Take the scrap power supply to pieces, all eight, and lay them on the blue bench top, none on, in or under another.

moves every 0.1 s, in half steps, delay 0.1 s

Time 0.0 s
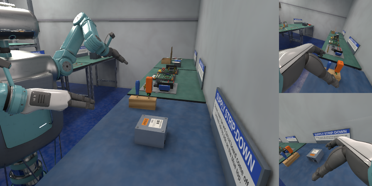C520 R449550367514552584599496486096t515488623i521606624m504606625e374583312 L478537493577560521526500403096t515512623i521394624m504394625e417487516

hold
E510498
E535495
E568490
E597485
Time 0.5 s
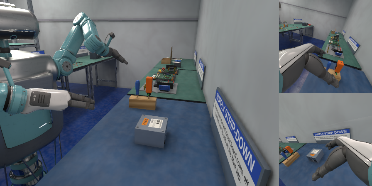C520 R449550367514552585599496486096t515488623i521606624m504606625e374583312 L478537493577560521526500403096t515512623i521394624m504394625e417487516

E610483
E605484
E580488
hold
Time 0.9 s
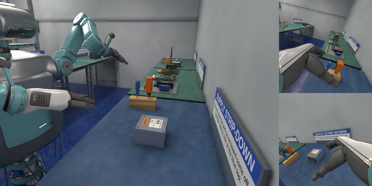C520 R450550367514552585599496486096t515488623i521606624m504606625e374583312 L478537493577560521526500403096t515512623i521394624m504394625e417487516

hold
hold
hold
hold
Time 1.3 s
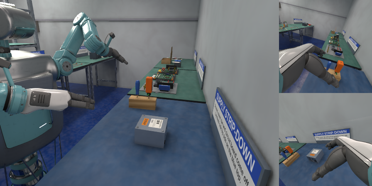C520 R450550367514552585599496486096t515488623i521606624m504606625e374583312 L478537493577560521526500403096t515512623i521394624m504394625e417487516

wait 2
R500496500 L500498500
R498486502e488472486 L498486502e500488502
R498470502e476444476 L498470502e499472504
R496454499e475428478 L496456501e498458502
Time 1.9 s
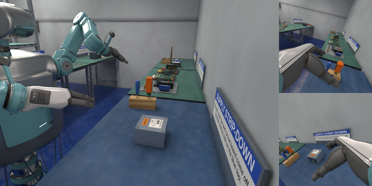C520 R449548367514552584599496486096t515488623i521606624m504606625e374581311 L477535493577560521526500404096t515512623i521394624m504394625e417486516

R498446500e483426483 L498448500e494454501
R500450500e486432490 L500448500e494456501
R502458500e487440494 L502456500e498456500
R500460500e487446496 L502458500e498456498
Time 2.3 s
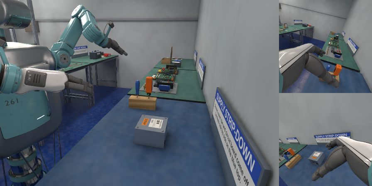C520 R449537367514552585599496486096t515488623i521606624m504606625e370565307 L477524493577560521526500404096t515512623i521394624m504394625e415477517

R500462498e486448498 L500460500e498456498
R502462498e488448498 L500462498e500456498
R502464500e486448498 L502466498e503456496
R502476500e484456497 L502476498e507458495
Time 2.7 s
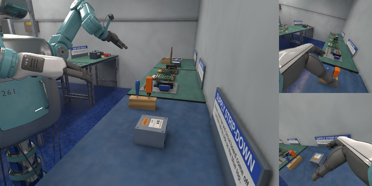C520 R449529367514552585599496486096t515488623i521606624m504606625e367554306 L477516493577560521526500404096t515512623i521394624m504394625e415467516

Re488476498 L502490498
hold
hold
hold
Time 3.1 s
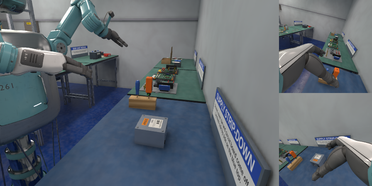C520 R450527367514552585599496486096t515488623i521606624m504606625e365548306 L478514493577560521526500404096t515512623i521394624m504394625e417462515

hold
hold
R500500498 L500502500498500502500
L500510498491500503500
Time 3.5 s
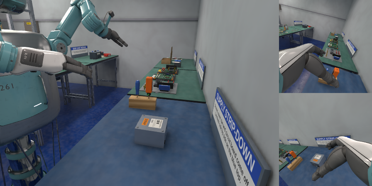C520 R449527367514552584599496486096t515488623i521606624m504606625e365548306 L478514493577560521526500403096t515512623i521394624m504394625e416462515

R500500500 L499522494483500505500e498508510
L500532488474500508500e498508514
L499540480466502509500e497514520
L497548471458502511500e498520526
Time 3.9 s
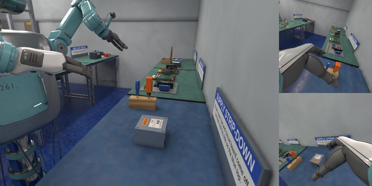C520 R449527367514552585599496486096t515488623i521606624m504606625e365548306 L477519490575565512526487404096t515512623i521394624m504394625e416463517

L494552461449500514500e499526530
L494552448439500514500e499530532
L493550434431498515500e500536536
L491540417422498516500e502540537
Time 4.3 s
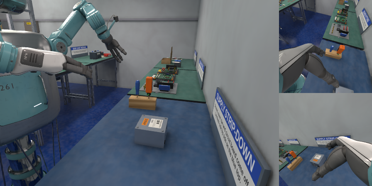C520 R449527367514552585599496486096t515488623i521606624m504606625e365548306 L476532478567571479530448420096t515512623i521394624m504394625e416470525

L492524403414496516500e502546539
L491504393408492517500e504552539
L495480386402490518500e508558538
L500454387395486519500e511562534
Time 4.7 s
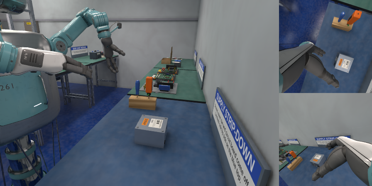C520 R449527367514552585599496486096t515488623i521606624m504606625e365548306 L474534457562555445540417462096t515512623i521394624m504394625e417478531

L507426394391484521500e513568531
L517400408389480524500e516570527
L528380428388476528500e521572520
L542368454387474532500e526572512
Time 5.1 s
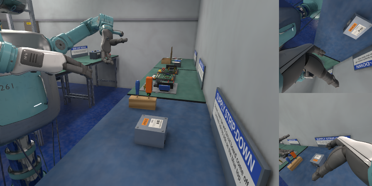C520 R449527367514552584599496486096t515488623i521606624m504606625e365548306 L477515435567512426554424537096t515512623i521394624m504394625e420491537

L556368481389470536500e529572509
L571378510392468541500e532572503
L582396534397468546500
L591420549402466551500
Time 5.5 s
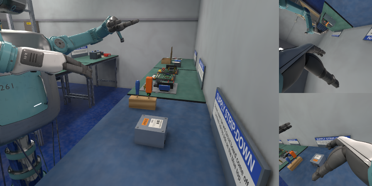C520 R449527367514552584599496486096t515488623i521606624m504606625e365548306 L493485435586480452549503587096t515512623i521394624m504394625e427508539

L594450558408466554500
L593482560415468559500
L590510555423470560500
L584538546433470564500e542548468
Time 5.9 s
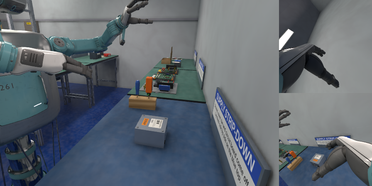C520 R449527367514552584599496486096t515488623i521606624m504606625e365548306 L510479447598496479518563575096t515512623i521394624m504394625e433518536

L570560532443474566500e538538466
L554574517451476565500e539532462
L540584505459480562500e534530463
L525586494468482560500e532524465
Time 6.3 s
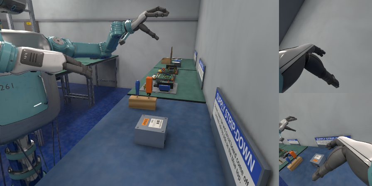C520 R449527367514552584599496486096t515488623i521606624m504606625e365548306 L524494454592537491470585543096t515512623i521394624m504394625e441527529

L513584484474486557500e530520464
L500578478481488552500e528516464
L492570476486490546500
L487560478491492541500
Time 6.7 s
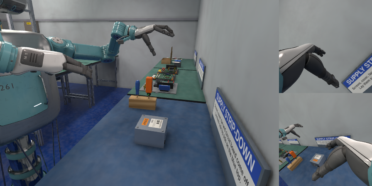C520 R450527367514552584599496486096t515488623i521606624m504606625e365548306 L525513450572569490435572524096t515512623i521394624m504394625e448531521

L485552479494496536500
L485540483497496528500
L484530487498496522500
L487520490499498516500e508496491
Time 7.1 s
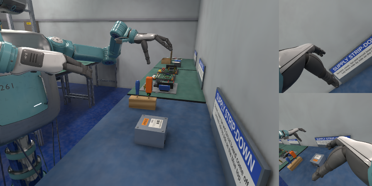C520 R450527367514552584599496486096t515488623i521606624m504606625e365548306 L521524446554584490418555519096t515512623i521394624m504394625e452534515

L495510493
L498504498
hold
hold
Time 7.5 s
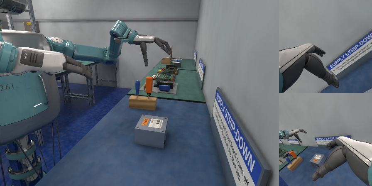C520 R450527367514552584599496486096t515488623i521606624m504606625e365548306 L520526445549586490415550518096t515512623i521394624m504394625e453533514

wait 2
R499494504504500501500
R500486512512500502500e500494498
R499478520522498504500e499492496
R498468526532498505500e499492496
